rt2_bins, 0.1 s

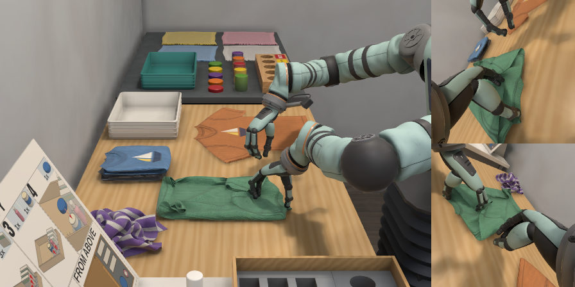R 497 -120 67, -7 12 -99, 87 50 0, 7, tips 12 29 105, 18 49 105, 3 49 105. L 481 14 13, 3 -1 -100, -82 57 -3, 66, tips 13 -1 104, 18 -80 105, 3 -79 105. Base. Camera 610 1195 662, 0 -92 -40, -100 0 0

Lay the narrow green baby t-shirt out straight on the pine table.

0 128 128 128 128 128 128 231 128 128 128 128 128 128 128 128 128 129 128 128 128 128 128 1 128 128 128 128 128 128 128 127 128 128 128 128
